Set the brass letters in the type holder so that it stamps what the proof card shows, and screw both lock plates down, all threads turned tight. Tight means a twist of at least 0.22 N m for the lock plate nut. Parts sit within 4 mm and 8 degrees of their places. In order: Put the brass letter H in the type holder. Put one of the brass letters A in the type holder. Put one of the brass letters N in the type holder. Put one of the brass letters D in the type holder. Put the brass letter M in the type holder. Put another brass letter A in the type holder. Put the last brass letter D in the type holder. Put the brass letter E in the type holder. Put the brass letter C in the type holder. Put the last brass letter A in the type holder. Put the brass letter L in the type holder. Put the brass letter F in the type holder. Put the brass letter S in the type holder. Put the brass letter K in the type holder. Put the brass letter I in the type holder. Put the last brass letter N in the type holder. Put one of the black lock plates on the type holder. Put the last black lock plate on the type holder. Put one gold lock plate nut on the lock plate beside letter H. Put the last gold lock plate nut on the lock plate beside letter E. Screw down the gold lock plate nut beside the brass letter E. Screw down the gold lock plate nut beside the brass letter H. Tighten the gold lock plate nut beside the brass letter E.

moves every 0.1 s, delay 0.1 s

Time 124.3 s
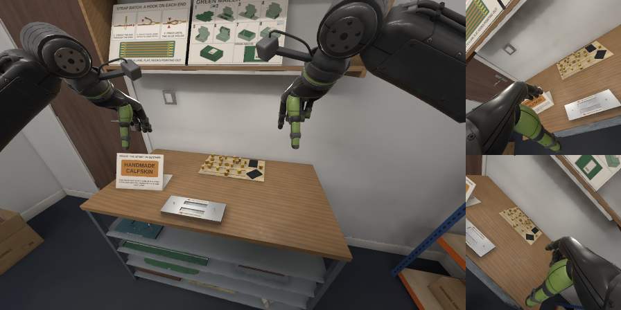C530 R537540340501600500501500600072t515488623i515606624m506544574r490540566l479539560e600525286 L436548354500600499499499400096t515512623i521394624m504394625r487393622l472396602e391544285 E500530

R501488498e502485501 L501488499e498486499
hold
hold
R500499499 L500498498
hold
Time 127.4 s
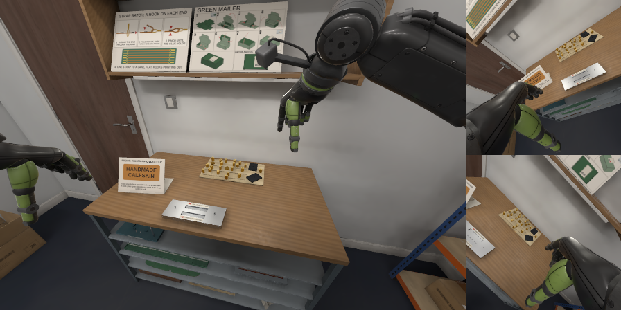C530 R537543340501600500501500600072t515488623i515606624m506544574r490540566l479539560e601525286 L414561310500600499499499400096t515512623i521394624m504394625r487393622l472396602e368557244 E500530

B511497521
B518495534
B525493545
B531492555
B536492564
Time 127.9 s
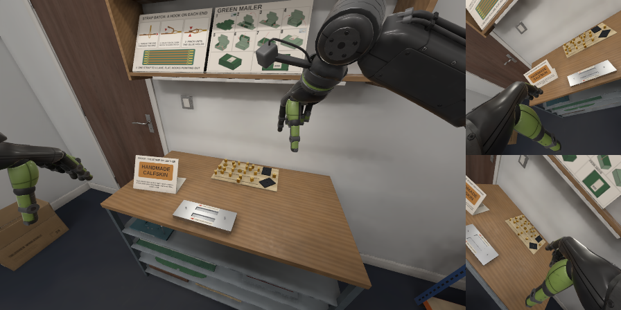C530 R537542340501600500501500600072t515488623i515606624m506544574r490540566l479539560e602525283 L415561311500600499499499400096t515512623i521394624m504394625r487393622l472396602e368557246 E500530

B539491570
B541491573
B542491574
B541491574
B539491571
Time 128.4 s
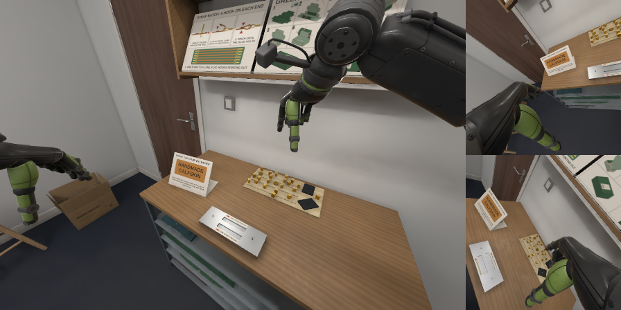C530 R537543340501600500501500600072t515488623i515606624m506544574r490540566l479539560e601525281 L414561311500600499499499400096t515512623i521394624m504394625r487393622l472396602e368557245 E500530

B536492565
B532493557
B526494547
B520495536
B513496524
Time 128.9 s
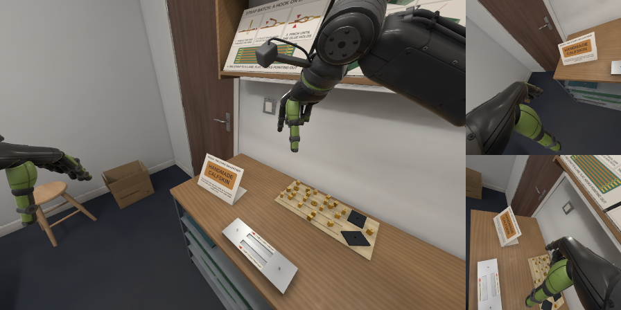C530 R537543340501600499501501600072t515488623i515606624m506544574r490540566l479539560e601525283 L414561310500600499499499400096t515512623i521394624m504394625r487393622l472396602e368557243 E500530

B506498511
hold
hold
hold
hold
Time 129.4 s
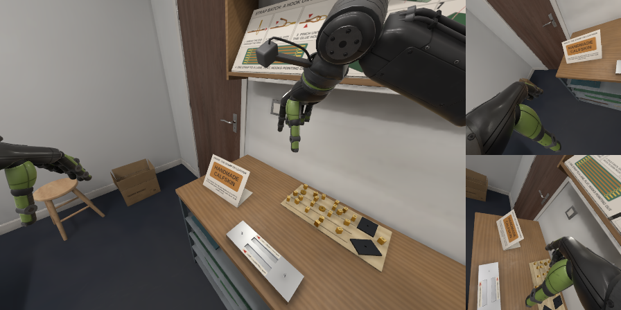C530 R537542340501600500501500600072t515488623i515606624m506544574r490540566l479539560e601525286 L414561310500600499499500400096t515512623i521394624m504394625r487393622l472396602e368557244 E500530

hold
hold
hold
hold
hold
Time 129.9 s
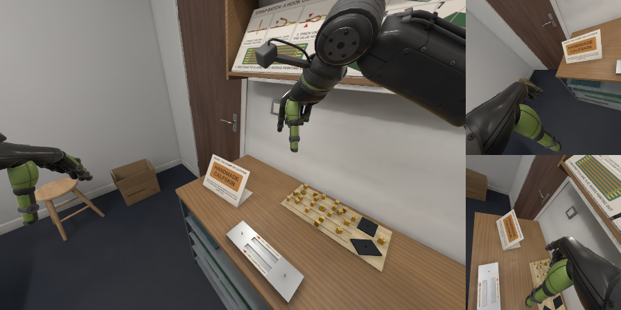C530 R537543340501600500501500600072t515488623i515606624m506544574r490540566l479539560e601525286 L414561310500600499499499400096t515512623i521394624m504394625r487393622l472396602e368557243 E500530

R508506501500501500500t500503501i500497501
R517515504500503500500t500512501i500489501
R529526507500505500500i500489501
R538534509500506500500t500512500i500487500
R542538510500507501500t500511500i500487500
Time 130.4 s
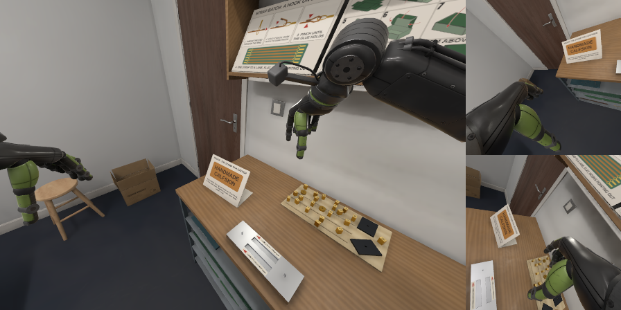C530 R546551342501600499506500600055t515499624i515594625m506544574r490540566l479539560e606529285 L415561311501600499499499400096t515512623i521394624m504394625r487393622l472396602e369557244 E500530

R542539510500508501500t500513500i500487500
R541539511501508500500t500513500i500487500e523522484
R541539511501507499500t500511500i500489500
R541539510500507500500t500509500i500495500
R541539511500507500500t500502500i500496500
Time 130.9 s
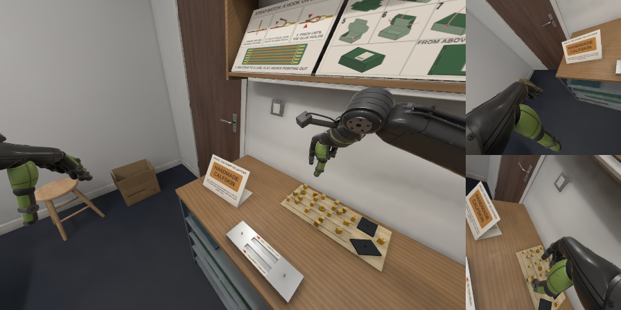C530 R568574349501600500520500598027t515517624i516574625m506543574r490540566l479539560e619543277 L414561310500600499499499400096t515512623i521394624m504394625r487393622l472396602e368557243 E500530

R542539511500508500500t500502500
R542539511501508500500
R542539511501507500500t501511498i501490498m500500498r500500498l500500498
R541539510500507500500t500504499i500496499m501500500r499500500l500500499e508512488
R541539510501507500500t500510498i500490498m500500498r500500498l500500498
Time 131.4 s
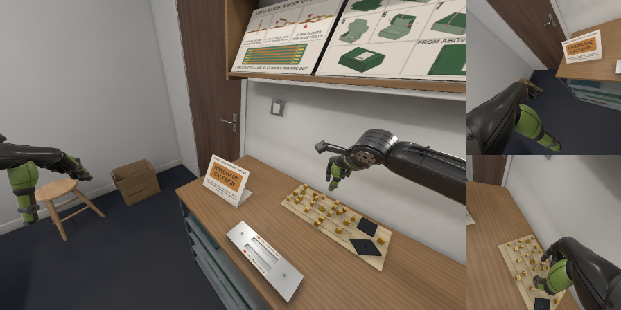C530 R591596355500600499534501594016t516525624i516567624m506543573r490540565l478539559e626554269 L414561310500600499499499400096t515512623i521394624m504394625r487393622l472396602e368557243 E500530

R541539511501508500500t499496501i499505501m500500501r500500501l500500501
R541539511501508500500
R541539511501507500500
R541539510501507500500
R541538510501508499500
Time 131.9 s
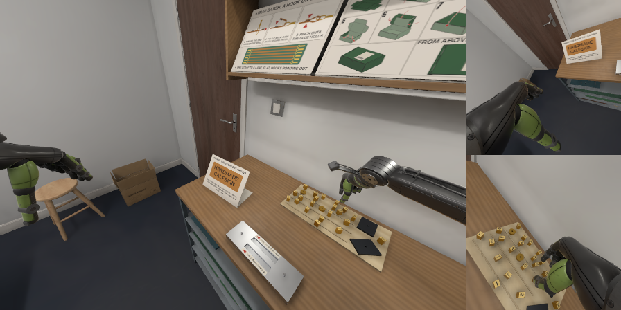C530 R614618361500600500546500589020t515522624i515571625m506543574r490540566l478539560e628561266 L414561311500600499499499400096t515512623i521394624m504394625r487393622l472396602e368557244 E500530

R538536510500507500500i500501500
R533532510500506500500e493508512
R524523507501505500500
R514513504
R505505501501501499500
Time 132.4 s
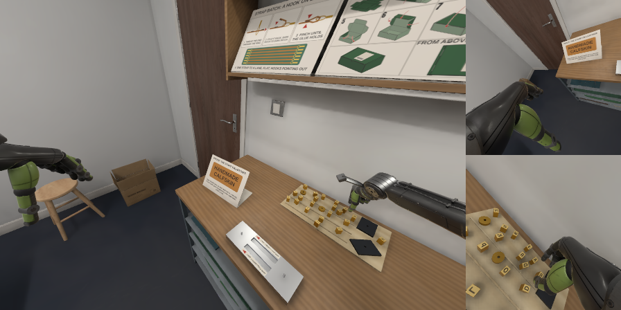C530 R631636365500600500556501583021t515522624i515572625m506543574r490540566l478539560e625567270 L414562310500600499499499400096t515512623i521394624m504394625r487393622l472396602e368557243 E500530

R500499500
hold
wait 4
R500498499
hold
hold
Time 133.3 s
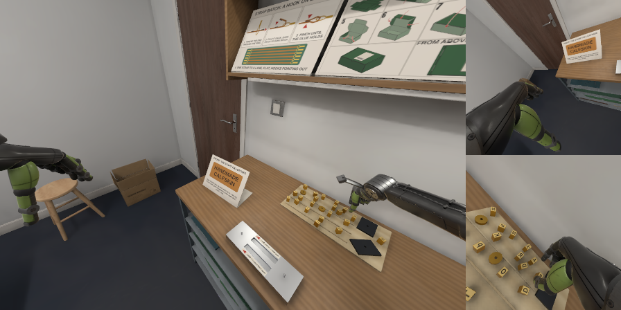C530 R632636366500600500556500583021t515522624i515572625m506543574r490540566l478539560e625567271 L414562310500600499499499400096t515512623i521394624m504394625r487393622l472396602e368557243 E500530

R499498499
hold
R502499495500498500500t501503500i500498500
R506500489500492500500t501508499i500494499m500500498r500500498l501500498
R512502480500484500500t501500500i499500500m500500501r500500501l501500500
R517505470500476501500t500497500m500500501r500500501
R520506466500472501500i500503501r500500501l500500501
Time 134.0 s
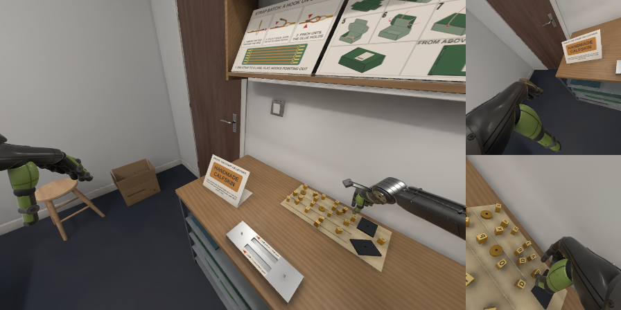C530 R634637361501600500545500589015t516526624i515569625m506543573r490540565l479539559e628567265 L414562310500600499499499400096t515512623i521394624m504394625r487393622l472396602e368557243 E500530

R520504468500472500500
R519504470500474499500
R518504470500475500500
R518504470500475500500
R514503476501478500500
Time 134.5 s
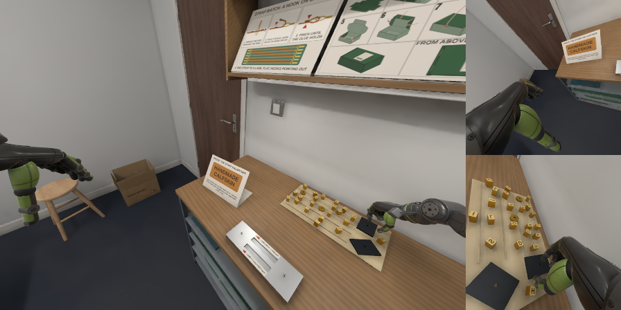C530 R645640344500600499496501600021t515522624i515572626m506543574r490540566l479539560e633567251 L414562311500600499499499400096t515512623i521394624m504394625r487393622l472396602e368557243 E500530

R509501483501485500500
R505500490500492500500
R501499496500496500500
hold
hold
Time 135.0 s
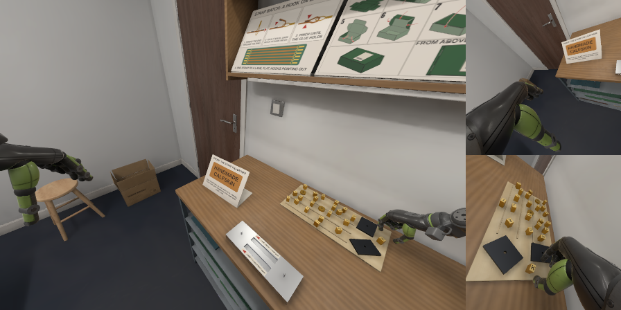C530 R649641336500600500472500596021t515522624i515572626m506543574r490540566l479539560e633568248 L414562311500600499499499400096t515512623i521394624m504394625r487393622l472396602e368557244 E500530

R498501500t500501500i500498500
R496507499499499500500t500505500i500494500
R494514498499498500500
R495515499499498500500t500504500i500494499
R497513499t500503500i500494500
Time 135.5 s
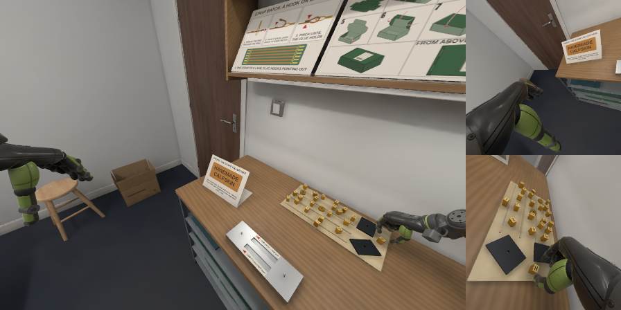C530 R648645336500600499470501595015t515526624i515567626m506543574r490540566l479539560e633569249 L414562311500600499499499400096t515512623i521394624m504394625r487393622l472396602e368557244 E500530

R498508499t500503500i500495500
Rt500504500i500496500
R500499499t500504500i501494500
Rt500504500
Rt499502500i500497499
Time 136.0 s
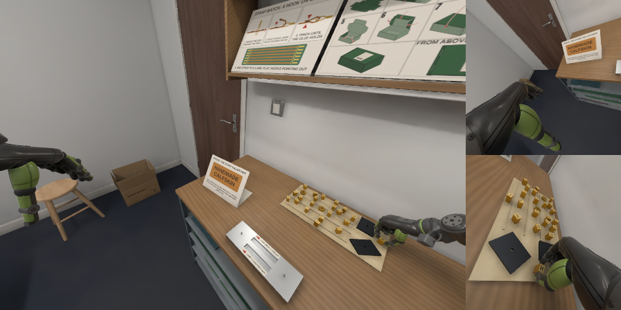C530 R647649336500600498469502595007t516530624i516561626m506543574r490540566l479539560e633571250 L414562311500600499499499400096t515512623i521394624m504394625r487393622l472396602e368557243 E500530

R499498499t500506498i500494497m500500498r500500498l500500499
R499493499t501511497i502490496m500500497r500500497l501500497
R499486500i502490496m500500497r500500497
R495477499500501500500t501512497i502489497m500500497r500500497l501501497
R487473497500503500500m500500497r500500497
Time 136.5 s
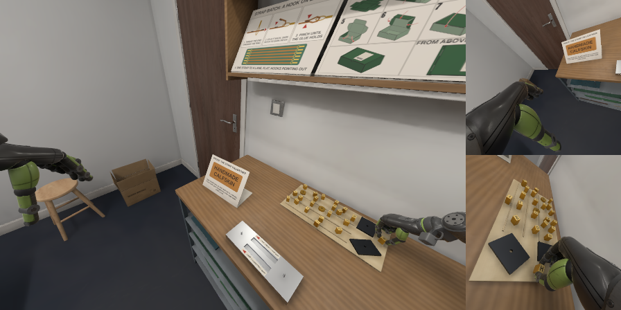C530 R647647336500600498470502595006t515531624i516559625m506544572r490540564l479539557e633570249 L414562311500600499499499400096t515512623i521394624m504394625r487393622l472396602e368557243 E500530

R473478495499508499500m500500497r500500497l500500498
R459486494499512500500i501489496m500500497r500500497l500500498
R451492493499514500500
R450495493498515500500m500500497r500501497l500501498
R448497493498516501500
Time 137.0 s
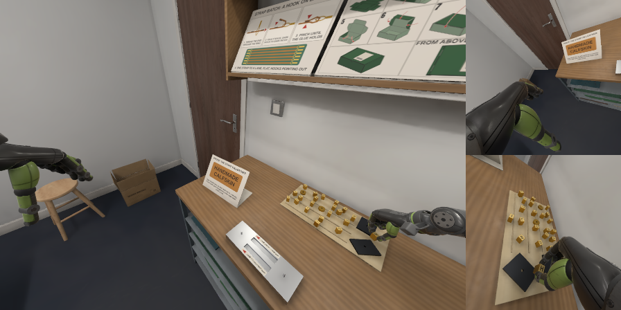C530 R631638334501600497486503599006t515531624i516559625m507544567r490540559l479540554e635565240 L414562311500600499499499400096t515512623i521394624m504394625r487393622l472396602e368557244 E500530

R448498493498517501500t502511497m500500497l500501498
R446498492498517500500r499501499
R443498492498518500500
R441499492498519501500m500501498r500501499l500501499e494505533
R441500492498519501500
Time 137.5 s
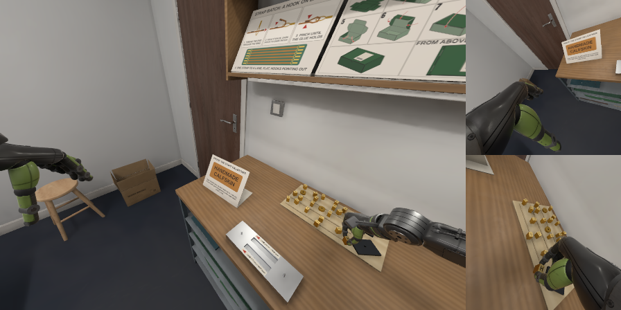C530 R601637330499600494517506598006t516531624i516559625m507544564r490542557l478541552e634566244 L414562311500600499499499400096t515512623i521394624m504394625r487393622l472396602e368557244 E500530

R442499492498518500500
R441500491497518501500
R442500491497518501500
R444500491497518501500e464514556
R447501491498517501500e460512552
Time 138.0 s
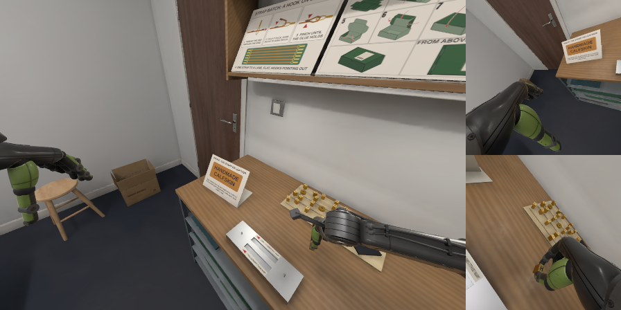C530 R569636326495600491549510587006t516531624i516559625m507545562r490542556l478542551e625572270 L414561311500600499499499400096t515512623i521394624m504394625r487393622l472396602e368557244 E500530

R451501492498516501500
R456502493498514501500
R461503493499512501500e461511530
R472508495499509501500e469503522
R484513497499506500500e480502513
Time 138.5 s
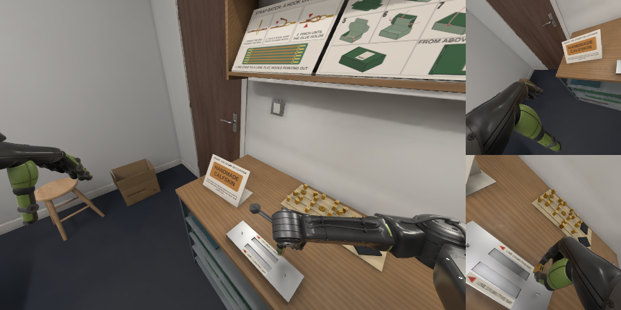C530 R543637322491599491571513569006t516531624i516559625m507545562r490542556l478542551e604579293 L414561310500600499499499400096t515512623i521394624m504394625r487393622l472396602e368557244 E500530

R494512498e490504505
R499509498e497504501
R501505499
hold
hold
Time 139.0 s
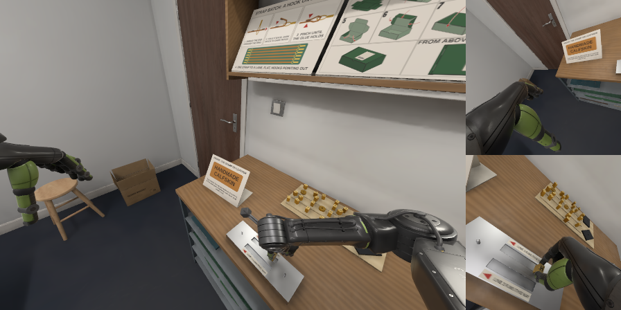C530 R538643321491599490575513565006t516531624i516559625m507545562r490542556l478542551e598580297 L415561310500600499499499400096t515512623i521394624m504394625r487393622l472396602e368557244 E500530

hold
hold
Rt500512497r499501499
R503499499
hold
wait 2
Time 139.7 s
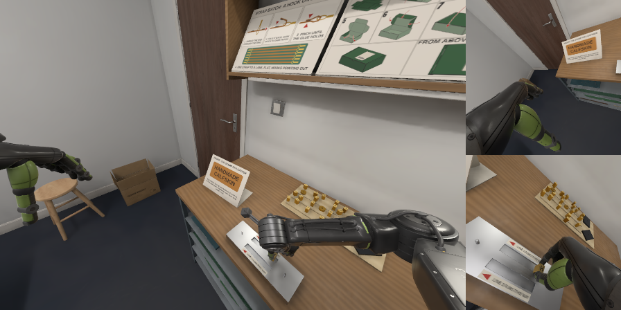C530 R539643321491599490575513565006t515531625i516559625m507545562r490543556l478542551e598580296 L414561310500600499499499400096t515512623i521394624m504394625r487393622l472396602e368557244 E500530

R501500499500501500500
R503501498
R504502497500501500500
R505502497500501500500
R503502498500501500500
R502502499
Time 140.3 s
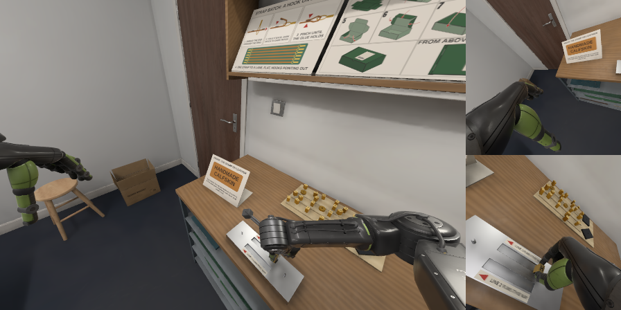C530 R540644321491599490576513564006t515531625i516559625m507545562r490543556l478542551e599581296 L415561310500600499499499400096t515512623i521394624m504394625r487393622l472396602e368557244 E500530

R502501500
R502501500
R502501500501500498500
R501501500503500497500
R500501498505500495500
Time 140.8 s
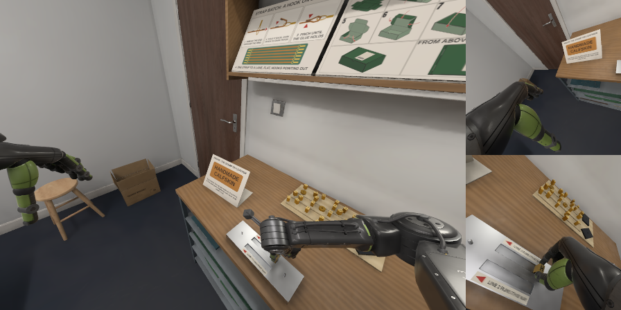C530 R541645321492599491576512564006t515531625i516559625m507545562r490543556l478542551e599581296 L414561311500600499499499400096t515512623i521394624m504394625r487393622l472396602e368557244 E500530

R500502496506500494500
R499502496506500494500e487501507
R500501496505500495500e489497507
R500500497503500497500e492497505
hold
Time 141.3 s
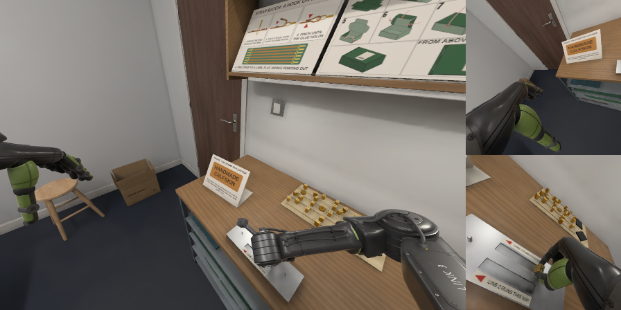C530 R540646320502600500577499564006t515531625i516559625m507545562r490543556l478542551e594582299 L415561310500600499499499400096t515512623i521394624m504394625r487393622l472396602e369557244 E500530

hold
Rt501510497i501490497
R501501499t501505499i501496499
Rt500499500i500501500
R501499499t500497500i500502500
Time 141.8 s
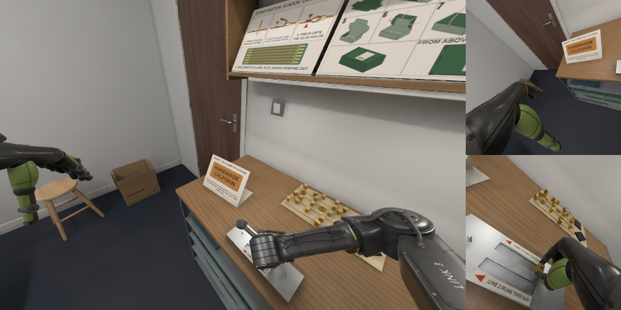C530 R540647320503600501577497564006t516532624i516560626m507545562r490543556l478542551e593582299 L415561310500600499499499400096t515512623i521394624m504394625r487393622l472396602e369557244 E500530

R501493499t500495500i500504500e499491503
R502487501t499490500i499510500m500500502r500499502l500499501e499482505
R509483512501503501500t499493500m500499507r500498506l501498505e506481501
R519483524501506502500t500496500m500499506r500499504l500498504e515484495
R526488534502508502500m500500506r501498504l501498504e519488492
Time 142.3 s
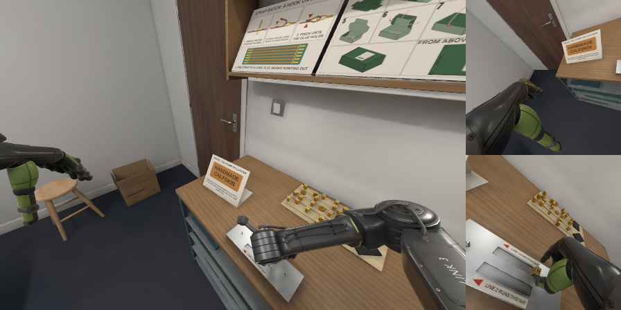C530 R542642322502600502578497563020t515523625i515570626m507544565r490541558l478541552e594576300 L415561310501600499499499400096t515512623i521394624m504394625r487393622l472396602e369557244 E500530

R531494540503509502500m500500505r500499505l501498503e516490492
R533497544503510503500m499500505l501499503
R534499546504510503500r500501503
R535501547505510502500r500500502l500500501
R536501548505511502500m500500501r500500501l500500501
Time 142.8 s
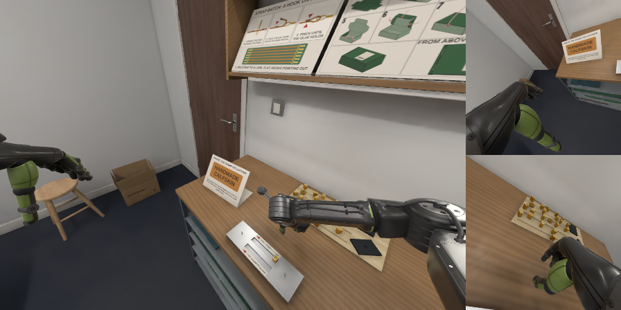C530 R558639345498600506588499548021t515522625i515572626m506544573r490540565l479538558e602572296 L414561310500600499499499400096t515512623i521394624m504394625r487393622l472396602e368557243 E500530

R536501548504511502500
R536501548504511502500l500501501
R535501548505511502500
R535502547506511502500
R533502544505510501500
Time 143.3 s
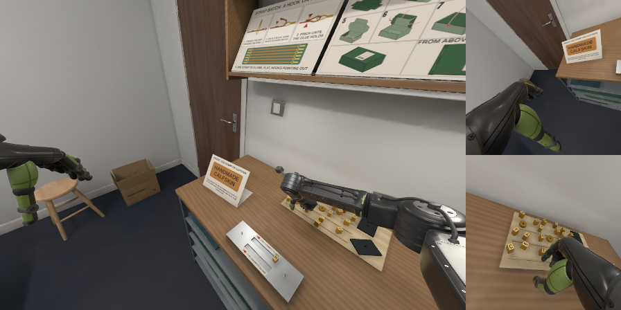C530 R578640372496599513596500529021t515522625i515572626m506543574r490540566l478539559e599574297 L414561310500600499499499400096t515512623i521394624m504394625r487393622l472396602e368557243 E500530

R529501540504509501500
R520501528504507500500
R512500516503504500500
R505499507502502500500
R502499501
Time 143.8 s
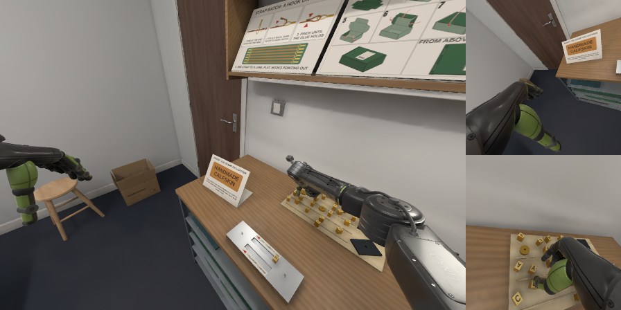C530 R591641390497598520599500515021t515522625i515572626m506543574r490540566l478539560e586577303 L414561310500600499499499400096t515512623i521394624m504394625r487393622l472396602e368557243 E500530

hold
hold
R499507502500499500500t500506500i500493500
R498515504500498500500
R499517503t500506500i501493500
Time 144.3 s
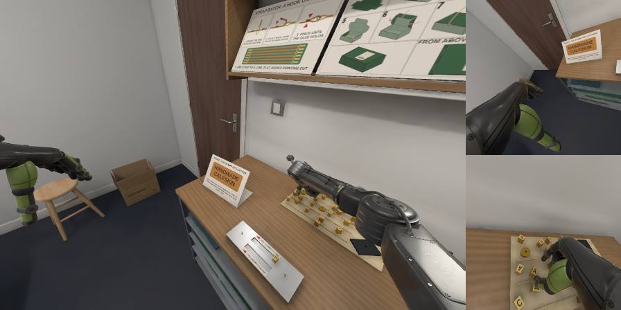C530 R592642391497598521599500514019t515523625i515571626m506543574r490540566l478539560e584578304 L414561310500600499499499400096t515512623i521394624m504394625r487393622l472396602e368557243 E500530

R500514501500499499500t500505500i501493500
R500507499t500505500i501493500
R501502498500500500500t499505500i500493500
Rt500501499i500497499
Rt500505498i500494498m500500499
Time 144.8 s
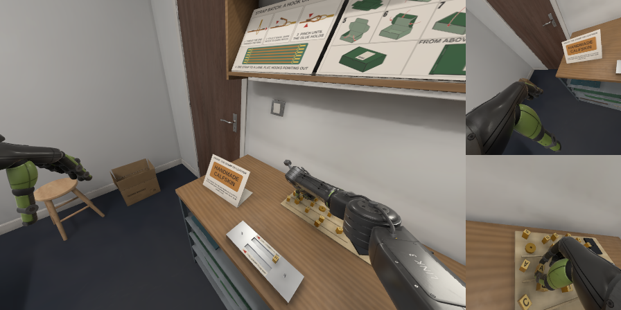C530 R591649392498598520599499516007t515530625i516561626m506544574r490540566l478539560e580581305 L414561310500600499499499400096t515512623i521394624m504394625r487393622l472396602e368557243 E500530

Rt501510497i502490496m500500497r500500497l501500498
R500498499t501513496i502488496
R500493499m500500497r500500497l501500497
R500486498m500500497r500500497e507490499
R499477494500499500500t501511497m500500497l501500498e516484498
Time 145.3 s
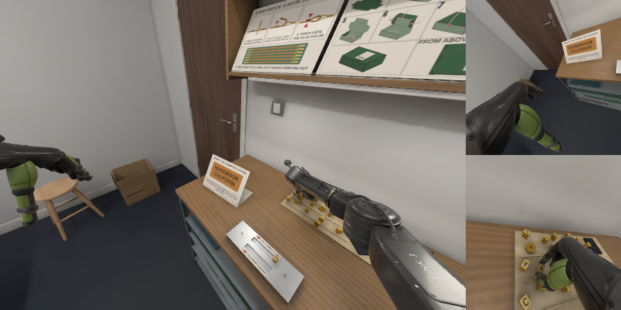C530 R591648392497598520599499516005t515531624i516559626m506544571r490540563l479539557e580581305 L414561310500600499499499400096t515512623i521394624m504394625r487393622l472396602e368557243 E500530

R494472489500498501500m500500497r500500497l500500498
R485477478500495502500
R476486467499492502500t501512497m500500497r500501497l500500498
R471492459499491502500
R468496456499490503500m500500497r500501498l500501498e527495484
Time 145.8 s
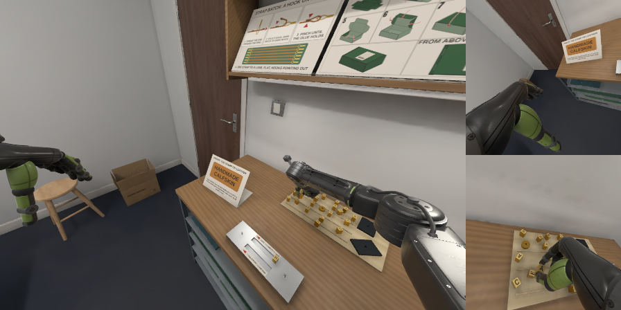C530 R584637383495598520597501523006t515531624i516559626m506544567r490540559l479539554e595573300 L414561310500600499499499400096t515512623i521394624m504394625r487393622l472396602e368557243 E500530

R466498454499490503500e521495487
R465499453498489503500m500500497r500501498l500501498e516498489
R464500451498489503500e512500491
R464500452498489503500
R464500452498489503500m500501499r499502499l500501499
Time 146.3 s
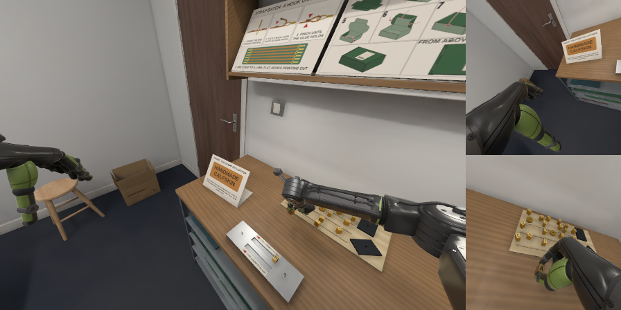C530 R565636359486598517591505541006t515531624i516559626m506544563r490541556l478541551e606572293 L414561310500600499499499400096t515512623i521394624m504394625r487393622l472396602e368557243 E500530

R465500452498489503500
R466501454498489502500e499503501
R468501458498490502500e495504504
R471503462498491502500e491505506
R476506467498493502500
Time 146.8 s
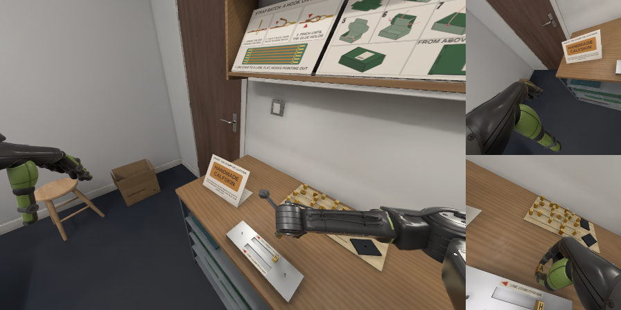C530 R545636334480597511580510559006t515531624i516559626m506545562r490543555l478542550e606574292 L414561310500600499499499400096t515512623i521394624m504394625r487393622l472396602e368557244 E500530

R484510478498495501500
R492514488499497501500
R497513495
R500508498
R501503499
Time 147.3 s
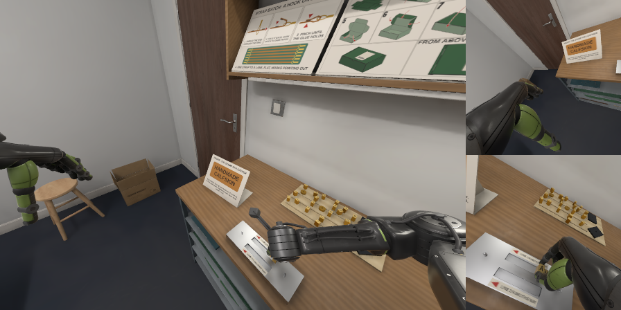C530 R537642324477597508575513565006t515531624i516559626m506545562r490543555l478542550e603578294 L414561311500600499499499400096t515512623i521394624m504394625r487393622l472396602e368557244 E500530

hold
hold
hold
R502501499499499500500
R503503498
R503503497500499500500
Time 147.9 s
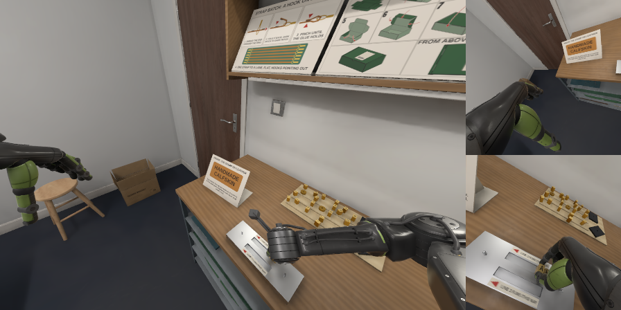C530 R537643324477597507575513565006t515531624i516559626m506545562r490543555l478542550e603579294 L414561310500600499499499400096t515512623i521394624m504394625r487393622l472396602e368557244 E500530

R502503498
R502502499
R502500501
R502500501
R502500500501500499500
